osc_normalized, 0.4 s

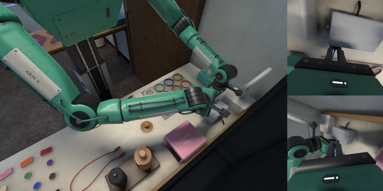R 592 244 967, 23 71 -67, 26 -70 -66, 7. L 560 371 840, 1 0 -100, -19 -98 0, 15. Base. Camera 634 -212 1479, -47 42 -78, 70 71 -5

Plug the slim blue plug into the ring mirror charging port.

[-0.002, 0.000, 0.002, 0.000, 0.000, 0.000, 1.00, -0.006, 0.002, 0.000, -0.002, -0.001, -0.004, 0.46, -0.001, 0.000, 0.001]
